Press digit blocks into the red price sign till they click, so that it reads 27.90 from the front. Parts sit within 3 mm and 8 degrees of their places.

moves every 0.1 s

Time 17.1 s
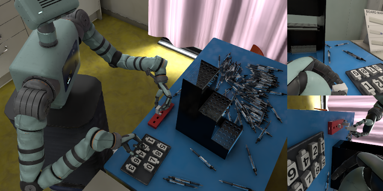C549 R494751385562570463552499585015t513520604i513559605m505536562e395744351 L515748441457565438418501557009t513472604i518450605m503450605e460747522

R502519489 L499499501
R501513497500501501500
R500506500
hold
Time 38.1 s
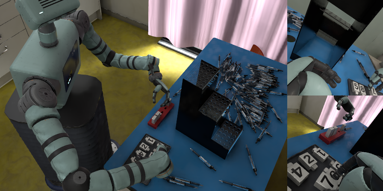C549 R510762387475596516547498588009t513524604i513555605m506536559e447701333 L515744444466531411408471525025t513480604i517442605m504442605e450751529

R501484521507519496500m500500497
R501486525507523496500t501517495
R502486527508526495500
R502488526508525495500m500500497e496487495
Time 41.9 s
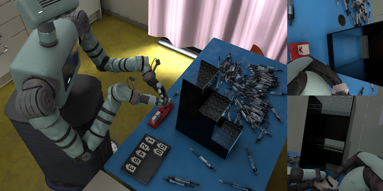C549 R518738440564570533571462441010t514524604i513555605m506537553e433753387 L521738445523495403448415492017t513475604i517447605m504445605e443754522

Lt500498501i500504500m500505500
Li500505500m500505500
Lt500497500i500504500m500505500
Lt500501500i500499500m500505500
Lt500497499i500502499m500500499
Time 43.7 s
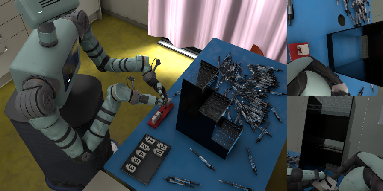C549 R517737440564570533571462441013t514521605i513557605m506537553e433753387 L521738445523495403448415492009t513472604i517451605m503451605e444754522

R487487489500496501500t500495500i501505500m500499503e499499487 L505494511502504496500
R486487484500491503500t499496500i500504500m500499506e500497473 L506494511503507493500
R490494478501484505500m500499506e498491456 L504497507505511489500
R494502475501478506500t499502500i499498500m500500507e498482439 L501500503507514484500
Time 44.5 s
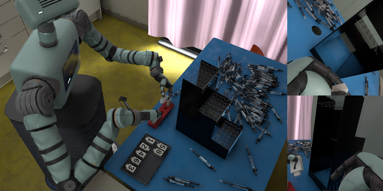C549 R510738422526576559596476489014t513521605i513559605m506536562e430735345 L523738449487511401418443504009t513473604i517451605m503451605e454747536

R500509473502471509500 L499501500508518481500
R500509472502471508500 L499501500508517481500e513492502
R503508471502474508500e513457483 L499500500508517481500
R504507472501475508500e513487500 L498500500508517482500
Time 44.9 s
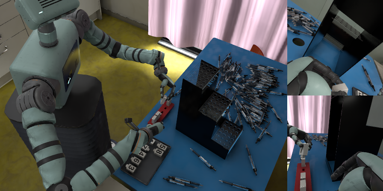C549 R509743410489576564595489530015t513520605i513558605m506536562e434710330 L522740449467530410408467522009t513473604i517451605m503451605e459743538

R502508475502472508500 L498501499509517482500
R501509476502471508500 L498501499509518481500
R500510478502473507500 L498501499508518481500
R499513481501475506500 L498502499508517482500
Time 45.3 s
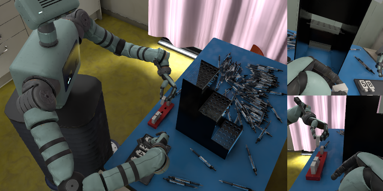C549 R509748399455571555576497565015t513520605i513558605m506536562e443712335 L521742449457552426411489544009t513473604i517451605m503451605e465739538

R497518487500481505500 L497505499506513485500
R496522494500488503500 L497509500505510489500
R495520499 L498509500503506494500
R496514501499498501500 L499508500
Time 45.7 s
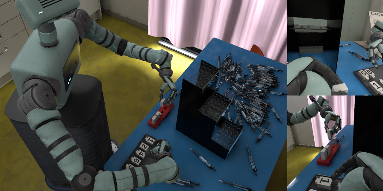C549 R507756395442568546561499579015t513520605i513558605m506536562e449715341 L521746449456564438418500558009t513473604i517451605m503451605e467738536

R497507502
L499500501
L499499501
hold
R499499500
hold
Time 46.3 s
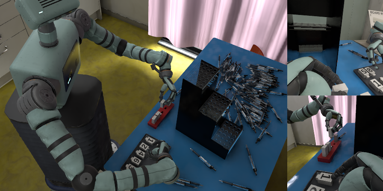C549 R507759395441567545561500579015t513520605i513558605m506536562e449716342 L521748449456564438418500558009t513473604i517451605m503451605e467739536

L499501500
L499507501498501501500
L499513501497501502500
L499517501499501501500e494508492
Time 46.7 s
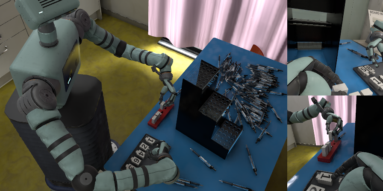C549 R507759395441568545561500579015t513520605i513558605m506536562e449716342 L521752449454562437419500559009t513473604i517451605m503451605e465740535

L499518501
L499514500500500500500
L499510500
L499507501
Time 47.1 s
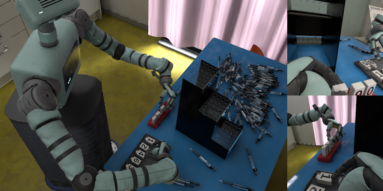C549 R507759395441568545561500579015t513520605i513558605m506536562e449716342 L521759449454562437419500559009t513473604i517451605m503451605e463743533

L499504501
hold
hold
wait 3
Lt501483494i499513495
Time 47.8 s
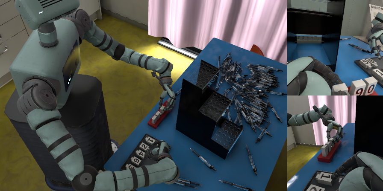C549 R507759395441567545561500579015t513520605i513558605m506536562e449716342 L521760449454562437419500559009t513473604i517451605m503451605e463743533

L499499501
hold
hold
L499500501t501479492i500515494m501507498
L499501501t503469484i500522489m501510495
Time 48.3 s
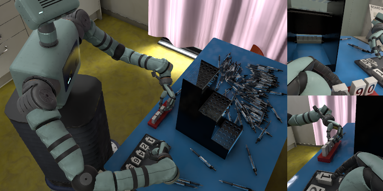C549 R506759395441567545561500579015t513520605i513558605m506536562e449716342 L521760449454562437419500559008t513472604i516452605m504451605e463743533

L499503501t504467483i500523488m501511495
L499505501t504466482i500524487m500512494
L499507501
L499509501t502467482
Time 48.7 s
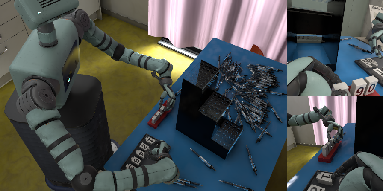C549 R506759395441568545561500579015t513520605i513558605m506536562e450716342 L521761449454562436419501559007t515472604i517452605m504451605e463743532

L499509501
L499507501t503466482i499523488
L499501501
L499496501
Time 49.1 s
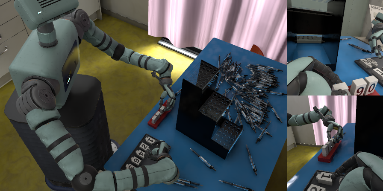C549 R506759395441567545561500579015t513520605i513558605m506536562e450716342 L521760449454562437419500559007t514472604i517452605m504451605e463743532

L499496501
hold
hold
R494502505 L499498501t502481493i500512495m500506497
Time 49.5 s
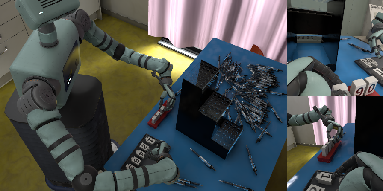C549 R506759396441568545561500579015t513520605i513558605m506536562e449716342 L521760449454562437419500559008t513472604i517452605m503451605e463743533

R490507509 Lt501500500i500501500m500501500
R487510512 L500494502t500501500i500499500m500499500
R486511512 L500488503t500501500i499499500m500499500
R489511509 L502478505t500501499i500498499m500498499
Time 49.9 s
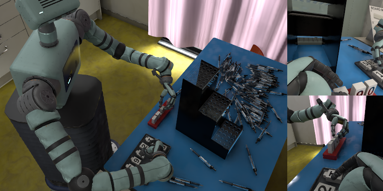C549 R501764400441568545561500580015t513520605i513558605m506536562e446719342 L521757450454562437419500559012t513474605i517450606m503449606e464742534

R493510505 L503472507t500502499m500498499
R497508503 L504475507t500507500i500492500m500493500
R498506502 L503481505t500505500
L501489503i500495500
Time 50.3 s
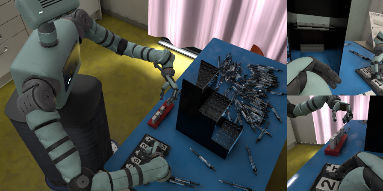C549 R500768401441567545561500579015t513520605i513558605m506536562e445722343 L523747452454562437419500559024t513479604i517443605m503443605e467738537

hold
R499499500
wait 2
Rt500503500i500498500
Rt500506500i500496500
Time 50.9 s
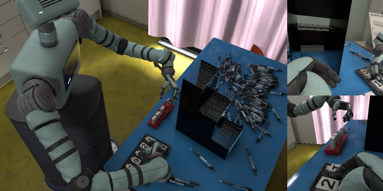C549 R500768401441567545561500579013t513521605i513557605m506536562e445722343 L523747452454562437419500559025t513479604i517442605m503442605e468738537

Ri500496500
Rt500501500i500499500
R499494500t500506498i501494498
R499488501500501499500t501513496i502487496m500500498
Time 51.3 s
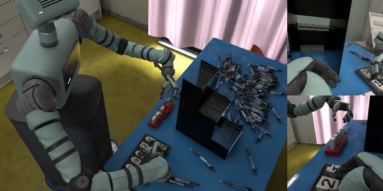C549 R500766401442568545561500579010t513523605i513556605m506536562e445722342 L523747452454562437419500559025t513479604i517442605m503442605e468738537

R500483503502504499500t502518494i503483495m500500497
R501480504504508498500
R503481507507514497500m500500497
R504484511510519496500
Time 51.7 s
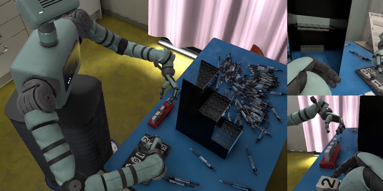C549 R502759404453566559573492568009t513525604i514556605m506536558e440721339 L523747452454562437419500559025t513479604i517442605m503442605e468738537

R505485512511522494500t501516495m500500497 L499497500499497503500
R505486513512524494500e471514496 L498496499497493506500
R505488513513525494500 L497495498496488510500e491507499
R505488514513525494500t502516495i502483494m500500497 L497493497495483514500
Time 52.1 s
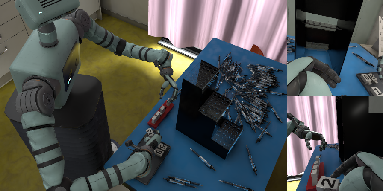C549 R506753410484556581590475535009t513525604i514556605m506536556e427727337 L523745451456554428412492547025t513479604i517442605m503442605e465739538

R505488515513525494500 L496492496493481516500
R505489515512525494500 L495492496493480517500
R506489516512525494500i501483494m500501499 L495492495493479517500
R506488517512525494500 L495492495493479517500e485513493
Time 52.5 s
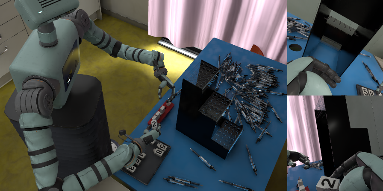C549 R510748417521540589593464494009t513524604i513555605m506537553e418733340 L521742448470535411406471520025t513479604i517442605m503442605e459743538

R505487517513524493500e518487494 L495492495492480518500e485514489
R505488515513524493500e506513514 L495492494492480518500e485513486
R505489516512525494500e499531529 L494491494493479518500
R504489517511525495500 L494491495493479517500
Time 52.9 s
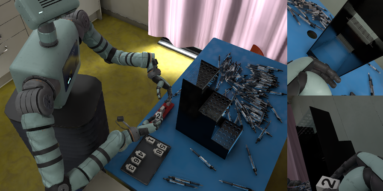C549 R514742423556520580580460455009t513524604i512555605m506537553e423735343 L520738446493519402415447496025t513480604i517442605m503442605e453749532

R505489518511524495500 L494492495493480516500
R506490516511522495500 L495492495494482516500
R504492512508517496500 L496493496495487512500
R503494508505511497500 L497495497497491507500
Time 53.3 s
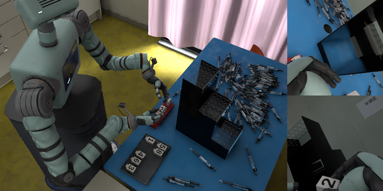C549 R517738429577506563560464429009t513524604i512555605m506537553e420750363 L519735444513512402431430483025t513479604i517442605m503442605e448753523

R501496504503506498500 L498497498499496504500
hold
R499499501 L499499500500500500500
L499499500
hold
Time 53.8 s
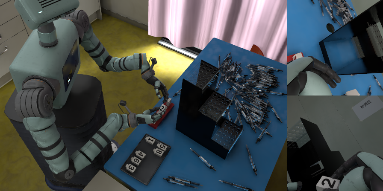C549 R517738430580504560558464426009t513524604i512555605m506537553e420752367 L519735443515512402433428481025t513479604i517442605m503442605e447753521

hold
hold
R499498501
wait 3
L500499494500500501500e507497501
L501500487e513495501
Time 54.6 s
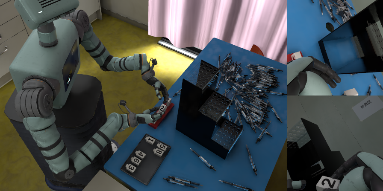C549 R517738430580504560558464426009t513524604i512555605m506537553e420752367 L519735441515512402433428481025t513479604i517442605m503442605e449753521

L502501483501499502500e512496495
L502500483t500498500i501502500m500502500e509497489
L501499486i500501500m500501500e507497492
L500500491t500493499i500504499m500503499e507497499
